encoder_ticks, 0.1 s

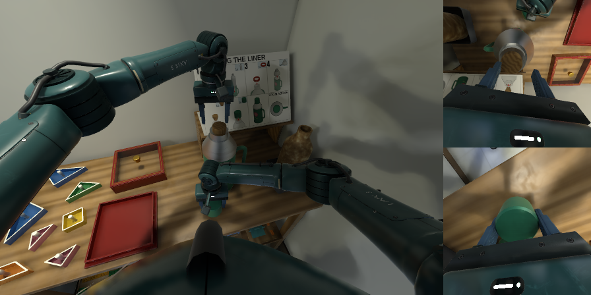R joints 57 9 -93 74 60 -74 70, 419 9 59, 0 0 -100, -1 100 0, 72. L joints 93 0 -87 50 -90 94 -130, 566 -12 358, 0 -1 -100, 0 100 -1, 64. Torso joints 510. Base. Camera 111 -6 680, 71 -4 -71, -6 -100 0
2701,2146,986,2895,2736,1201,2849,72,3108,2045,1060,2619,1029,3117,574,64,510,0,0,2048

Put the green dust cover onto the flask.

2749,2171,1016,2981,2767,1130,2879,69,3121,2160,1061,2766,1020,3115,612,64,509,0,0,2048
